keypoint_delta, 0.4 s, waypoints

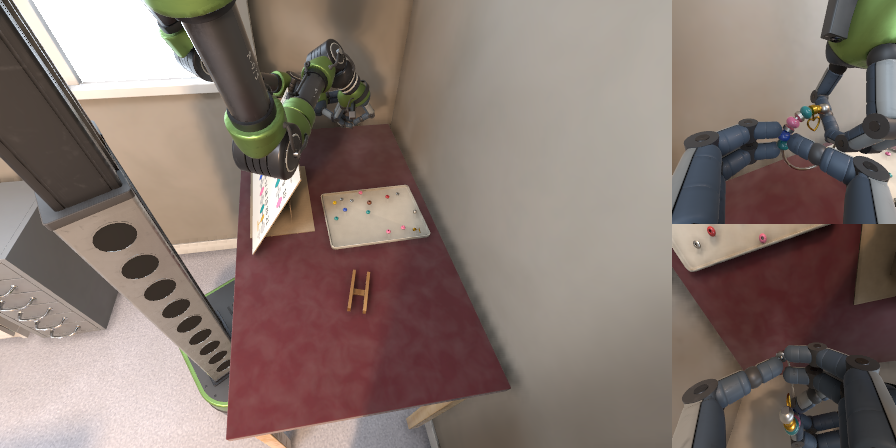R 66 543 854, 5 97 26, -100 5 -1, 0, tips 0 -10 129, 12 9 131, -12 6 130. L 63 522 916, 97 -5 -25, -24 19 -95, 5, tips 0 12 128, 12 -11 130, -12 -10 130. Base. Camera 732, 2 77 64, 100 -2 0

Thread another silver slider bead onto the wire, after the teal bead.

R500500500505500500496500500t500498500i500503500m500502500 L500500500501499505499501495t500496498i500504498m500505498
